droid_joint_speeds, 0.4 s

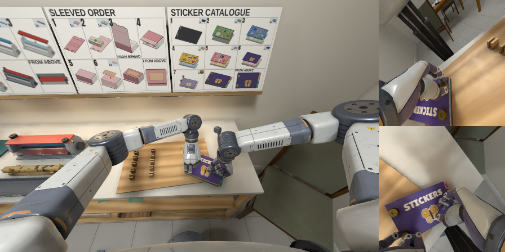R joints 90 41 -118 123 73 -69 167, 393 -122 50, -7 56 -83, 11 -82 -56, 13, tips 15 33 124, 24 62 125, 6 61 125, -10 40 66, -21 39 59. L joints 67 7 -86 71 103 -103 -116, 423 -11 44, -4 0 -100, 100 -4 -4, 11, tips 19 -35 124, 23 -60 125, 5 -61 125, -10 -43 56, -22 -42 51. Torso joints 728. Base. Head -3 45. Camera 129 -3 622, 70 -3 -71, -4 -100 0

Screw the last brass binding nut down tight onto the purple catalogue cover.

[0.00, 0.00, 0.00, 0.00, 0.00, 0.00, 0.00, 0.79, 0.000, 0.000, 0.000, 0.000, 0.000, 0.000, 0.000, 0.000, 0.000, 0.000, 0.000, 0.000, 0.000, 0.000, 0.000, 0.05, -0.05, -0.08, -0.05, 0.02, -0.03, -0.14, 1.00, 0.001, 0.010, 0.002, 0.000, 0.000, 0.000, 0.002, -0.005, 0.003, 0.000, 0.000, 0.000, 0.000, 0.000, 0.000, 0.001, 0.000, 0.000, 0.000, 0.00, 0.00]
